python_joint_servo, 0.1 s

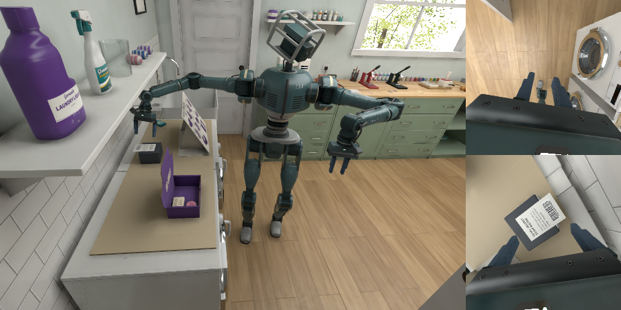R joints 98 109 -106 66 103 -68 -39, 233 -753 1009, 31 -3 -95, -13 -99 -1, 104. L joints 96 49 -93 100 90 -86 52, 494 226 1087, 11 -1 -99, 0 -100 1, 36. Torso joints 492. Base. Camera 1342 -113 1671, -83 -10 -55, -15 99 4
right.servo_j([1.719, 1.911, -1.843, 1.144, 1.790, -1.187, -0.685])
right.gripper.move(0.104)
left.servo_j([1.678, 0.857, -1.626, 1.754, 1.564, -1.506, 0.901])
left.gripper.move(0.036)
torso.move(0.492)
base.move(0.000, 0.000, 0.000)

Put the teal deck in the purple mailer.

right.servo_j([1.719, 1.908, -1.845, 1.143, 1.791, -1.185, -0.684])
left.servo_j([1.677, 0.854, -1.627, 1.749, 1.563, -1.504, 0.899])
base.move(-0.047, -0.004, -0.061)
